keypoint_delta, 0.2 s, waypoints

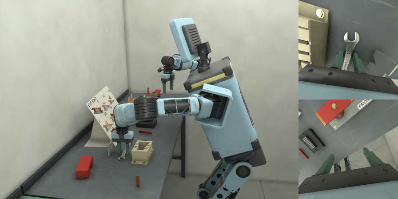R 117 519 1916, -1 100 0, 56 0 83, 89. L -166 711 1347, 0 100 1, -98 -1 18, 30. Base. Camera 724, -1 29 96, 100 4 0

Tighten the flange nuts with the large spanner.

R500500500 L500500500500499500500499500
